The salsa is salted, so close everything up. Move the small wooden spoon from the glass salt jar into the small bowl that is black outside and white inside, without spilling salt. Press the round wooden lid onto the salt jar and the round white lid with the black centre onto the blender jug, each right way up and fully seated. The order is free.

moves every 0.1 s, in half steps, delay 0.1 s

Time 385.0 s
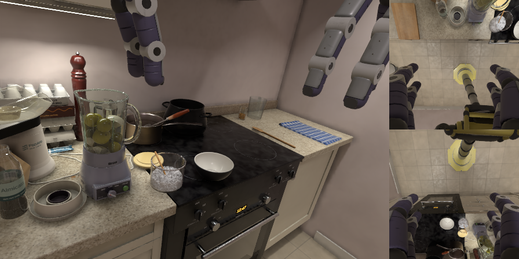C522 R574508347500600500420500440202t529383735i529616735m471616735r471384735e687450370 L460511318500600500580500560202t529617735i529383735m471383735r471617735e445451203

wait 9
R495504505500498502500t500501500i500499500m500499500r500501500 L497502504500498500500t500499500i500501500m500501500r500499500
R473518530505490507500t500512500i500488500m500488500r500512500 L491508519500484500500t500488500i500512500m500512500r500488500e486516520
R449536558508482514500 L482514535500470500500e486518534
R434546574509478518500t500510499i500489499m500489499r500511499 L474522546498464500500t500490500i500511500m500511500r500489500
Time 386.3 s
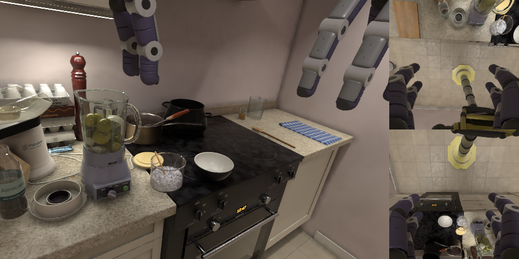C522 R570510350496600502423499436192t529391735i529608735m471608735r471392735e686451372 L459511320500600500575500566192t529609735i529391735m471391735r471609735e444452205

R436546578511478520500t500506499i500490499m500490499r500510499e501538539 L473520548500462500500t500494500i500511500m500511500r500489500
R439544573512478522500t500505500i500489500m500489500r500511500e506538536 L478518543502462500500t500495500i500511500m500511500r500489500
R437542570512478522500t500506500i500488500m500488500r500512500e508542538 L479516541502464500500t500495500i500511500m500511500r500489500
R434544574512478522500t500508500i500488500m500488500r500512500e507544540 L476518545502464502500t500493500i500511500m500511500r500489500
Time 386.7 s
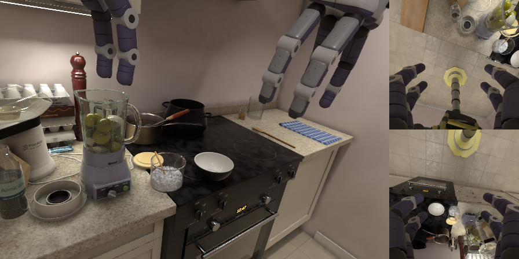C522 R556520366483598507435494424169t529400734i529595735m471595735r471405735e684459380 L454515329501600500553500585169t529600735i529405735m471405735r471595735e445453213

R434546578512478524500t500508500i500488500m500488500r500512500e509548540 L474520546502464502500t500492500i500511500m500511500r500489500e502508537
R436546574512478524500t500508500i500488500m500488500r500512500e511550541 L476518545502464502500t500492500i500511500m500511500r500489500e491522539
R437544572512478524500t500508500i500488500m500488500r500512500e510552538 L476518543502464500500t500491500i500511500m500511500r500489500
R437544572512478522500t500509500i500488500m500488500r500512500e508554538 L476518543502464500500t500491500i500504500m500504500r500496500
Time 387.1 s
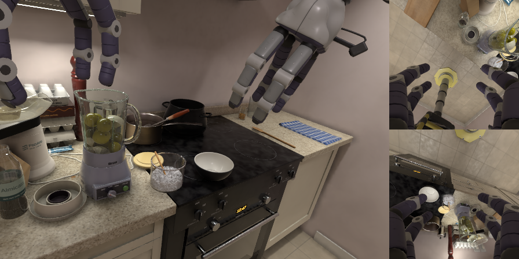C522 R540530382468594509451492413143t529411734i529579734m471579734r471421734e683469388 L448519339501600499527501596145t529590735i529419735m471419735r471581735e446455222

R438544575512480522500t500510500i500488500m500488500r500512500e508558538 L476518543502464502500t500491500i500504500m500504500r500496500
R436544574512480524500t500510500i500488500m500488500r500512500e508560538 L478516545502464502500t500491500e508510538
R436544576512478524500t500510500i500488500m500488500r500512500e506564538 L476518545502464502500t500499500i500508500m500508500r500492500e493524539
R436546576512478524500t500510500i500488500m500488500r500512500e504566535 L474520544502464502500t500486500i500528498m500528498r500472498e495524538
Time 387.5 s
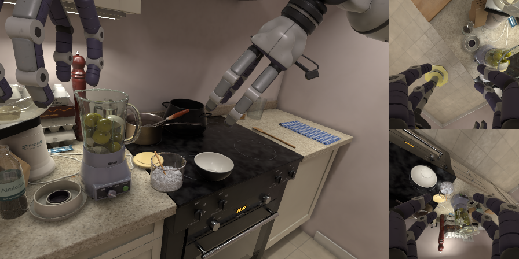C522 R526539398453588509468493406115t529424734i529564734m471564734r471436734e682481396 L443523348501600499499501600128t529578735i529424735m471424735r471576735e448457232

R436546574512480524500t500511500i500488500m500488500r500512500e500568535 L474520542502464502500t500497500i500506500m500506500r500494500
R439546573512480524500t500512500i500488496m500488496r500512496e494572534 L478516543502464500500i500491500m500491500r500509500
R439544573512480522500t500512500i500488489m500488489r500512489e493570529 L478516543502466502500
R442544563511484520500t500512500i500487481m500487481r500513481e490562525 L476520543502466502500e501526539
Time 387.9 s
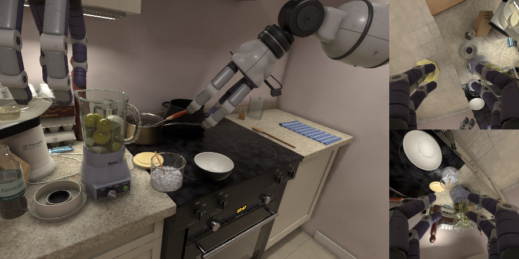C522 R511549414440580506485496401085t529439734i529549732m471549732r471451732e679495404 L438527358501600499471501596118t529574735i529430735m471430735r471570735e449461242

R449542550507488515500t500512498i500488481m500488481r500512481e486554520 L476518545502464502500e497532540
R458540531506494511500t500512491i500490488m500490488r500510488e485540514 L474518542502462502500
R467538517505498509500t500511485i500490495m500490495r500510495e482528509 L476518543502462502500
R470536507t500512481i500489499m500489499r500511499e485518505 L478518543502464502500
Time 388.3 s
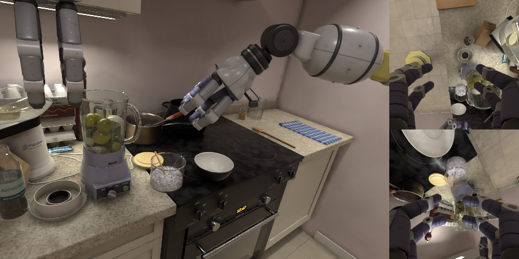C522 R501557423433574503495499400052t529455728i529533711m471533711r471467711e674507408 L432531367501600499446501584124t529575735i529425735m471425735r471575735e450467252

R471536501t500511486i500494500m500494500r500506500e483514503 L476518545502464502500e510530546
R471538501t500508492i500495500m500495500r500505500e479514503 L476518547502464502500e508540546
R473538501t500506497i500496500m500496500r500504500e479514503 L477520541502468502500e511536544
R475536502t500507499 L487512526502480502500
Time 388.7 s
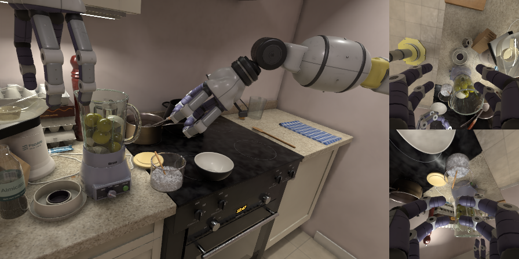C522 R494566423432573504494500400029t529469711i529523711m471523711r471477711e668511409 L426535377501600499423502563124t529575735i529425735m471425735r471575735e454476266

R476536500t500506500 L496502510
R474536500t500505500
R476532500t500505500
R486522502t500503499i500495498m500495498r500505498
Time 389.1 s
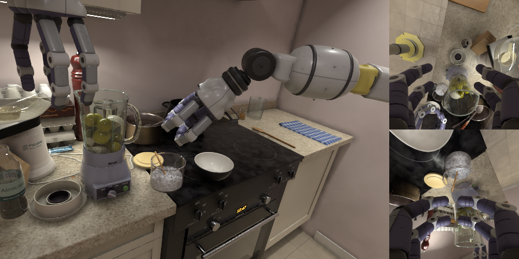C522 R489573424432573504494500400020t529476711i529521711m471521711r471478711e664515409 L426536378500600499421501561124t529575735i529425735m471425735r471575735e455477268

Rt500502500i500500499m500500499r500501500
Ri500501500m500501500r500499500
R500498500
R496504501
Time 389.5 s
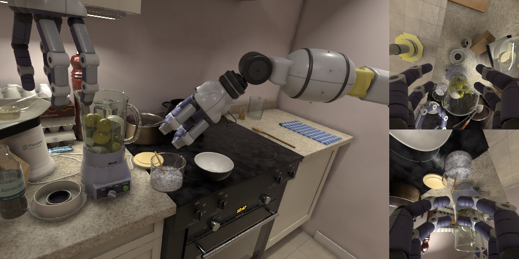C522 R488575424432573504494500400017t529478711i529521710m471521710r471480710e663516410 L426535379500600500421500561124t529575735i529425735m471425735r471575735e454476267

R481520503e480504499
R466534506500502500500e466508496
R460544507e458516497
R460546507
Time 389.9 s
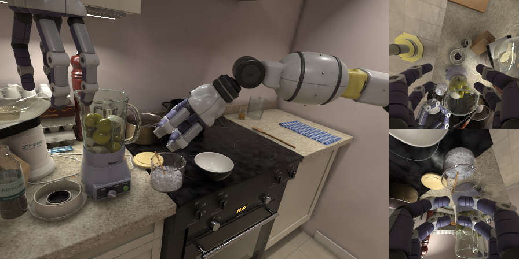C522 R483580425432573504494500400017t529478711i529521710m471521710r471479711e659517409 L426536378500600500421500561124t529575735i529425735m471425735r471575735e454477267

R464538506
R471532503502502500500
R477524504
R482522501
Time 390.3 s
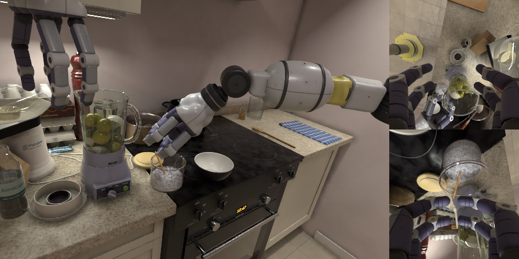C522 R476588426432574505493500400017t529478711i529521710m471521710r471479711e650522408 L426536379500600500421500561124t529575735i529425735m471425735r471575735e455477267

R486516502
R487514502
R492508501
R496504499
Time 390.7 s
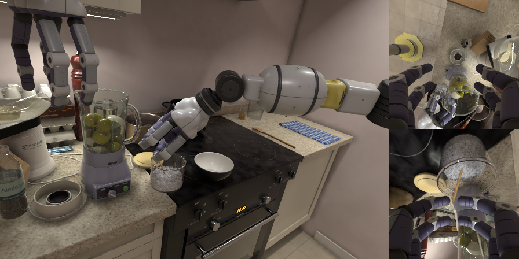C522 R473591426432573505493500400017t529478711i529521710m471521710r471479711e647524408 L426535378500600500421500561124t529575735i529425735m471425735r471575735e454477267

hold
hold
Rt500505500i500495500m500495500r500505500
hold
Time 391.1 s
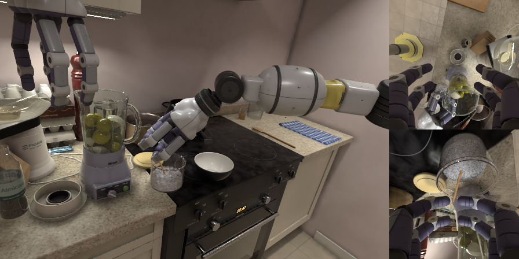C522 R472591426432573505493500400017t529479711i529521710m471521710r471479711e646524408 L426536378500600500421500561124t529575735i529425735m471425735r471575735e454477267

Rt500505500i500495500m500495500r500505500
Rt500499499i500495500m500495500r500505500
Ri500495500m500495500r500505500
Ri500495500m500495500r500505500
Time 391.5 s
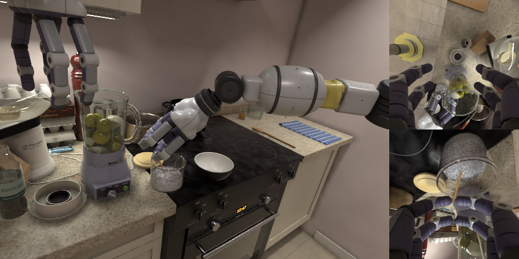C522 R472591426432573505493500400007t529482711i529514710m471515710r471485711e646524408 L426536379500600500421500561124t529575735i529425735m471425735r471575735e454477267

Ri500495500m500495500r500505500
Rt500502499i500499499m500499499r500501499
Rt500504498i500498497m500497497r500504497
Rt500506497i500496496m500495495r500506495
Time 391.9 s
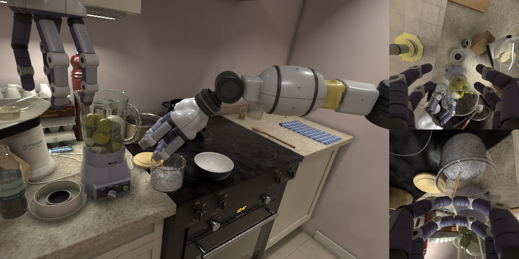C522 R472591426432573505493500400004t529481710i529510709m471511710r471489710e646524408 L426536379500600500421500561124t529575735i529425735m471425735r471575735e454477267

R500498500t500505498i500496498m500496497r500505497 L500508500i500501500m500501500r500499500
R496490501m500495497r500505497e496492497 L498546502t500497500i500506500m500506500r500494500
R493482503500500502500t500502499i500496498m500496498r500504498e498490498 L494588501t500500499i500501500m500501500r500499500
R500474502501500508500t500501500i500498498m500498499r500502499e520492503 L490612500t500496499i500506500m500506500r500494500e451534479
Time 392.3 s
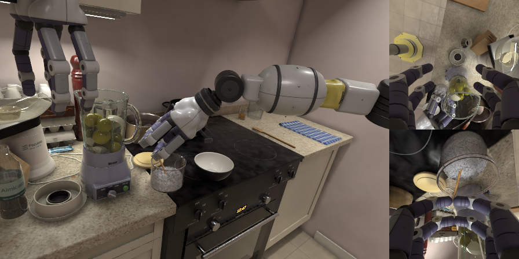C522 R472590426432573505493500400001t529484709i529511710m471511709r471489709e646524408 L426542379500600500421500561120t529573735i529428735m471428735r471572734e453477266

R513474498502500514500t500499500i500499499m500499500r500501499 L492610501t500499500i500499500m500499500r500501500e447544481
R524468492503500521500t500502500i500497499m500497500r500503499 L496608501e454544482
R528468489502500525500i500496499m500496499r500504499 L494604501t500501500
R528470489500500524500t500503499i500496498m500495498r500505498 L487600502
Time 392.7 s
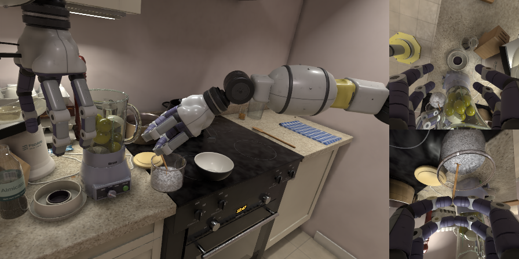C522 R475583425422563507492501400000t529484710i529510710m471511710r471489710e658523410 L424569379499600499421500561119t529572735i529428735m471428735r471572735e442487263

R530472489500498524500t500503499i500495498m500494498r500506498 L483592505502502498500
R529470487501498527500t500504499i500494497m500493497r500507497 L480570509
R529470487502498525500r500508497 L478546508
R526468488500498522500t500505498i500492496m500492496r500509496 L485538507
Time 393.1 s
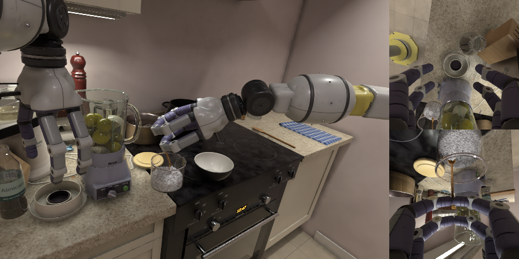C522 R480576423413549508491501400000t529485710i529509710m471510710r471489710e669525412 L420584380500600500422500562119t529573734i529428735m471428735r471573735e439494263

R522464490499498520500t500505497m500491495e546516504 L493544503
R514456492500498514500i500491495r500509495e533498500 L500546500
R507442495i500492496m500492496r500508496 L500542500
R501436496500498502500m500491496r500509496 L500526498
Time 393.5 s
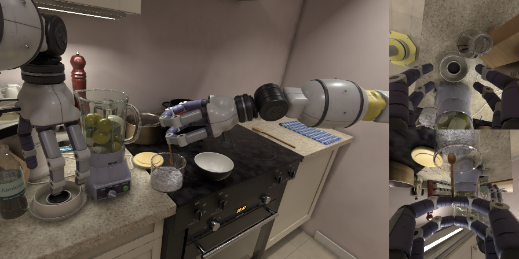C522 R484565421408538508492500400000t529485710i529509710m471510710r471490710e679526413 L419594381500600500422500562119t529573734i529428735m471427735r471573734e437500265

R498438500m500492496r500508496
R500462500t500503499i500495498m500495498r500505498 L500498500
Rt500502499i500496498r500504498
Rr500505498
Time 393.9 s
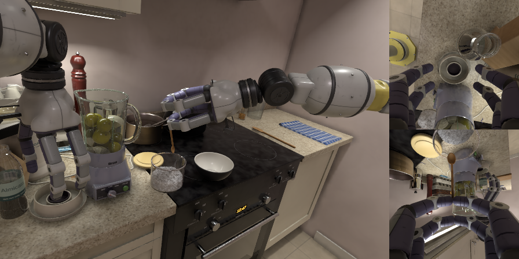C522 R484556421408538507492500400000t529485711i529509710m471511711r471490711e679522412 L419595381500600500422500562119t529573734i529428735m471427735r471573734e436500264

Rm500495498
R504502501500502500500 L500502500t500499500i500501500m500501500r500499500
R520508514497514495500e511518504 L500518500500502500500
R536518528493528491500e517526505 L500536498
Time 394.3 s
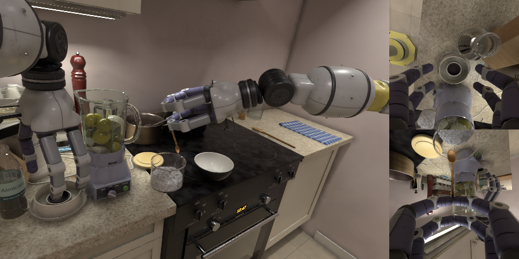C522 R485557421408538509491500400000t529485711i529509710m471511711r471490711e680522412 L419596381500600501422500562119t529572734i529428735m471428735r471573734e436500264

R542520538493534491500i500496497e516518503 L500544498
R544520536493534491500t500503499i500495497m500494497r500506497 L500542498
R544518536494534489500t500504498i500494496m500493496r500507496 L500534498500500500500
R544520538494536487500i500493496m500492496r500508496 L502530500
